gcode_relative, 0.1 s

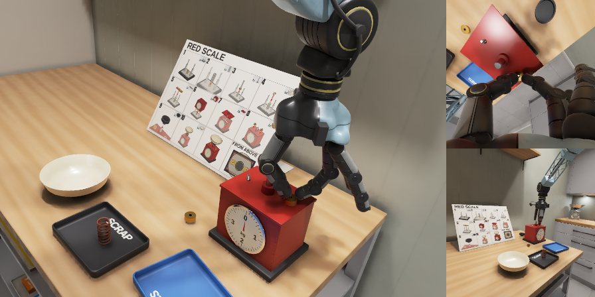R 603 -519 164, 0 1 -100, 33 -94 -1, 5, tips 0 -17 173, 30 110 168, 0 12 175, -30 110 168. Camera 72 -541 514, 84 25 -49, 34 -94 9

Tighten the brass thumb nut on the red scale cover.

G91 G1 X0.0 Y0.0 Z0.0 A0.0 B0.0 C0.0 S36.8
M100 (thumb) 0.0 -2.1 0.1
M100 (index) 0.0 4.0 -3.5
M100 (middle) 0.0 1.0 -0.1
M100 (ring) 0.0 2.7 -2.2
